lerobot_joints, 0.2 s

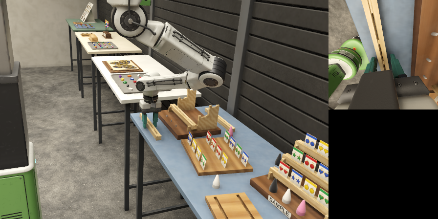R joints 10 64 -135 125 41 -74 43, 509 259 17, 0 1 -100, 100 -1 0, 42. Torso joints 593. Base. Camera 50 -1043 671, 35 86 -38, 93 -36 5
{"j1.pos": 10.5, "j2.pos": 63.5, "j3.pos": -134.9, "j4.pos": 124.7, "j5.pos": 40.7, "j6.pos": -74.5, "j7.pos": 43.1, "grip.pos": 44, "t1.pos": 593.1, "forward.pos": 0.0, "left.pos": 0.0, "turn_left.pos": 0.0}

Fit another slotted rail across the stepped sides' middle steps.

{"j1.pos": 10.5, "j2.pos": 63.6, "j3.pos": -134.8, "j4.pos": 124.6, "j5.pos": 40.7, "j6.pos": -74.5, "j7.pos": 43.1, "grip.pos": 2, "t1.pos": 593.1, "forward.pos": 0.1, "left.pos": 0.0, "turn_left.pos": 0.0}
